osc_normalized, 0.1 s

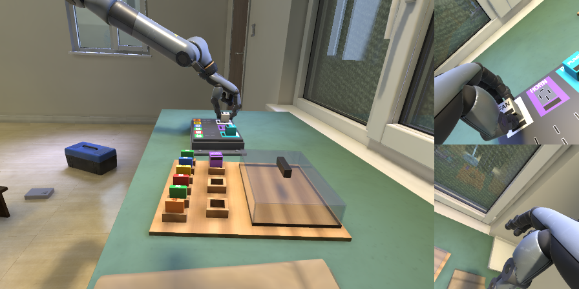R 502 18 1369, 0 0 -100, 100 0 0, 96, tips 17 -13 122, 29 106 124, 6 107 125, -18 107 121. L 405 564 851, 0 -2 -100, -97 -23 0, 21, tips 17 -28 123, 25 -65 125, 6 -65 124, -14 -43 56. Camera 476 -239 1054, -11 93 -36, 99 13 5

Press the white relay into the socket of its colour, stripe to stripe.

[0.025, 0.025, -0.003, -0.005, 0.005, 0.000, -1.00, 0.000, 0.000, 0.000, 0.000, 0.000, 0.000, 0.000, 0.000, 0.000, 0.000, 0.000, 0.000, 0.000, 0.001, -0.015, 0.000, 0.000, 0.000, 0.88, 0.000, 0.000, 0.000, 0.000, 0.000, 0.000, 0.000, 0.000, 0.000, 0.000, 0.000, 0.000]
